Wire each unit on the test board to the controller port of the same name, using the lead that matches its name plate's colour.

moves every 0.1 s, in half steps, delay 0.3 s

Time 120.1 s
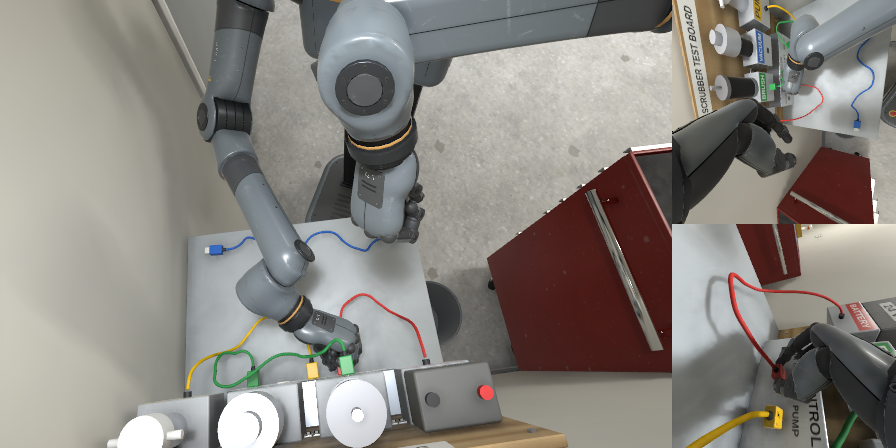C569 R502683250512576436598481497009t514529623i525563625m506545563r486543557e444652364 L523609296562576520538449577007t517470624i525437625m506457575r487460567e592549324

Rt502496501i500504500m500498507r500498506
Rm500499507r500498506
Rt501500500m500500505r500499505
Rm500501504
Rr500500502
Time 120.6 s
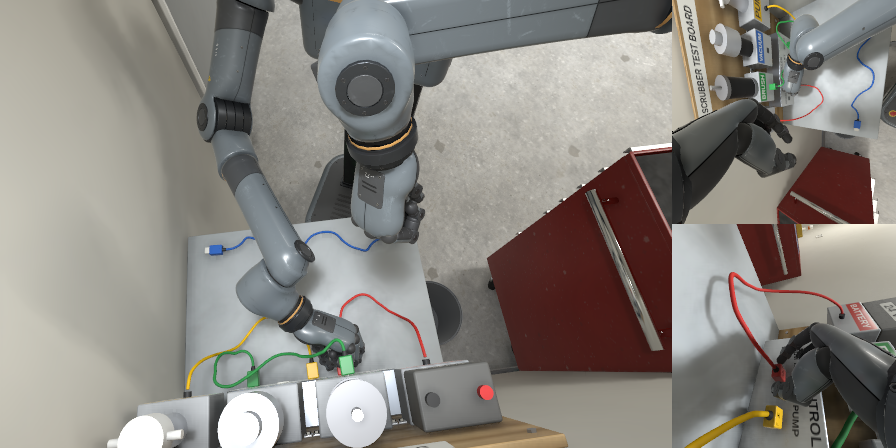C569 R502684250512576436598482497016t516523623i525569625m506543570r487541562e444652364 L523609296562576520538449577007t517470624i525437625m506457575r487460567e592549324

hold
Rr500500501
R500498503t500497501i500503500 L500502500498498499500t500503500i500498500
R498494506500506500500i500504500 L500510503496496499500t500508500i501492500
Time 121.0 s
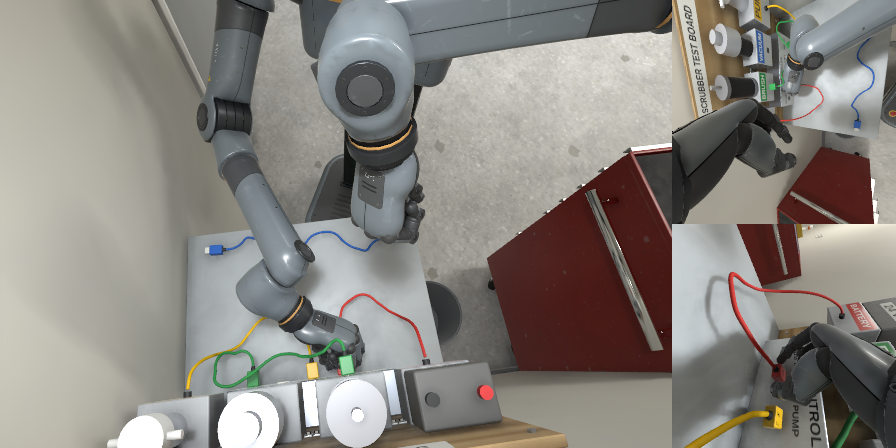C569 R502683250512576436598482497016t516524623i525569625m506544575r487540566e444652364 L523609296562576520538449577007t517470624i525437625m506457575r487460567e592549324

R495488514501512498500t500497500 L503522507494496501500t500510500i501490500
R486476522501520498500 L505536506490492500500t500507500
R476466530501526498500 L506550505486490499500
R462460539502530497500 L506562502482490502500
R448456544502534497500 L507572497479490502500e495510489
